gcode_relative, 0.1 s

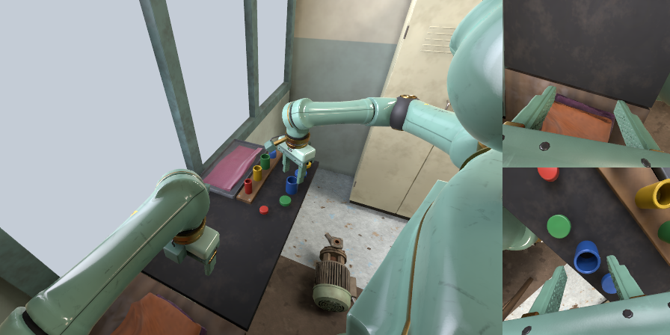R 504 -218 859, 1 0 -100, 99 -16 1, 56. L 458 182 907, 16 5 -99, -92 -35 -17, 80. Base. Camera 168 254 1377, 57 -50 -65, -69 -73 -4

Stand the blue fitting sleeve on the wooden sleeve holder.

T1 G91 G1 X0.2 Y0.1 Z-4.2
